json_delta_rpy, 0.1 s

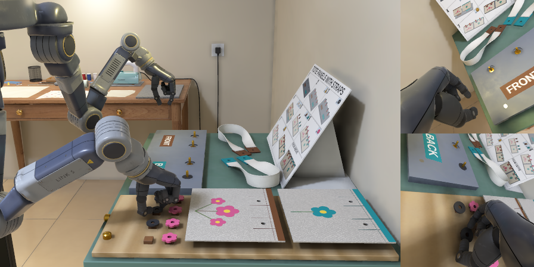R 428 -177 18, 0 0 -100, 64 77 0, 12, tips 18 27 106, 17 65 108, 7 44 69, -10 40 61, -21 39 56. L 372 441 127, 1 0 -100, -100 0 -1, 10, tips 16 -29 125, 15 -64 126, 7 -44 74, -10 -41 66, -22 -39 60. Base. Camera 567 -1020 473, -5 95 -30, 100 4 -1

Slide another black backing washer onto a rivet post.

{"right": {"grip": 0.00, "middle": {"middle_x": 0.0, "middle_y": 0.1, "middle_z": -1.9}, "little": {"little_x": -0.2, "little_y": 0.1, "little_z": -1.2}}}
